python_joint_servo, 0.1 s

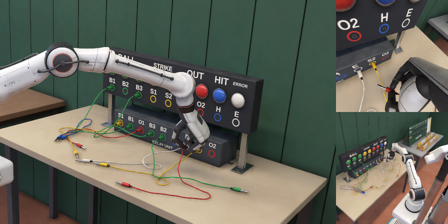R joints 38 57 50 -7 66 0, 718 -412 96, 0 48 -88, 55 -73 -40, 0, tips 23 50 155, 26 77 157, 9 64 89, -14 61 79, -31 60 72. Torso joints 523. Base. Camera -639 -1308 755, 77 56 -30, 60 -80 7
arm.servo_j([0.668, 0.990, 0.872, -0.122, 1.152, 0.005])
arm.gripper.move(0.000)
arm.move_thumb(0.023, 0.050, 0.155)
arm.move_index(0.026, 0.077, 0.157)
arm.move_middle(0.009, 0.064, 0.089)
arm.move_ring(-0.014, 0.061, 0.079)
arm.move_little(-0.031, 0.060, 0.072)
torso.move(0.523)
base.move(0.000, 0.000, 0.000)

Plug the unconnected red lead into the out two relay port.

arm.servo_j([0.646, 0.961, 0.939, -0.183, 0.988, 0.355])
arm.move_thumb(0.024, 0.066, 0.147)
arm.move_index(0.029, 0.062, 0.148)
arm.move_middle(0.009, 0.063, 0.090)
arm.move_little(-0.030, 0.059, 0.072)
